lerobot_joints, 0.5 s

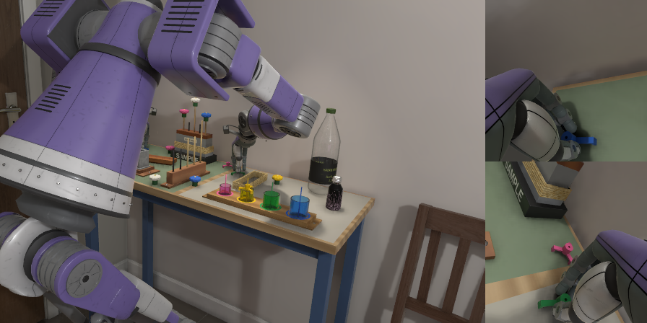R joints 90 19 -84 75 -128 45 -159, 581 40 23, 0 0 -100, 74 68 0, 9, tips 15 34 125, 21 58 126, 4 59 125, -13 55 122. L joints 78 59 -64 64 46 -44 51, 587 506 21, 0 0 -100, -85 -53 0, 9, tips 15 -34 125, 21 -59 125, 4 -58 126, -13 -58 122. Torso joints 392. Base. Camera -528 -626 418, 83 48 -27, 52 -85 7
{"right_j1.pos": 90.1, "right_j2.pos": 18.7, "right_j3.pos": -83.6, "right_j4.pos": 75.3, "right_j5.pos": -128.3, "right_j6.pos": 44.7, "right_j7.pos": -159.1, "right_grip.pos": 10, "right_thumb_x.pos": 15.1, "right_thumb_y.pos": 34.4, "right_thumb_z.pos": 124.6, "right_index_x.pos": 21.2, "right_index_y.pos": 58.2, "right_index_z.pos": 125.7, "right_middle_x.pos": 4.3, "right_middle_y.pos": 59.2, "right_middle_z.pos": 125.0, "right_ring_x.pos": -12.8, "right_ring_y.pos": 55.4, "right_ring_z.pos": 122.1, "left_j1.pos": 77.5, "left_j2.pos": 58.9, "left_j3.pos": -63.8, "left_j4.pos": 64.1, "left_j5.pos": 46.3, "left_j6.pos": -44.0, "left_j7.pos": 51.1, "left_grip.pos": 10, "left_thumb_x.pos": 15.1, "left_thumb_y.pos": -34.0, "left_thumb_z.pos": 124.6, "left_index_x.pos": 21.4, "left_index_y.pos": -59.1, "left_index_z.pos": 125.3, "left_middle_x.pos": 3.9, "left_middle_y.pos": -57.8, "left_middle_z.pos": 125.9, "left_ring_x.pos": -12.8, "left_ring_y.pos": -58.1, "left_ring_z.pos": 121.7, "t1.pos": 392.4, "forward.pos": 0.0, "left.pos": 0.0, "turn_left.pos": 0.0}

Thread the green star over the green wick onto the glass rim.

{"right_j1.pos": 93.0, "right_j2.pos": 20.3, "right_j3.pos": -82.6, "right_j4.pos": 79.8, "right_j5.pos": -126.8, "right_j6.pos": 48.8, "right_j7.pos": -157.7, "right_grip.pos": 0, "right_thumb_x.pos": 15.5, "right_thumb_y.pos": 40.9, "right_thumb_z.pos": 122.9, "right_index_x.pos": 20.9, "right_index_y.pos": 53.5, "right_index_z.pos": 124.8, "right_middle_x.pos": 4.1, "right_middle_y.pos": 57.6, "right_middle_z.pos": 124.4, "right_ring_x.pos": -12.8, "right_ring_y.pos": 51.9, "right_ring_z.pos": 121.6, "left_j1.pos": 79.5, "left_j2.pos": 66.0, "left_j3.pos": -62.1, "left_j4.pos": 78.6, "left_j5.pos": 46.8, "left_j6.pos": -53.3, "left_j7.pos": 55.1, "left_grip.pos": 0, "left_thumb_x.pos": 15.9, "left_thumb_y.pos": -41.3, "left_thumb_z.pos": 122.8, "left_index_x.pos": 20.5, "left_index_y.pos": -56.3, "left_index_z.pos": 125.2, "left_middle_x.pos": 3.8, "left_middle_y.pos": -54.2, "left_middle_z.pos": 125.2, "left_ring_x.pos": -12.8, "left_ring_y.pos": -51.6, "left_ring_z.pos": 121.7, "t1.pos": 392.3, "forward.pos": -0.2, "left.pos": -0.1, "turn_left.pos": 0.0}
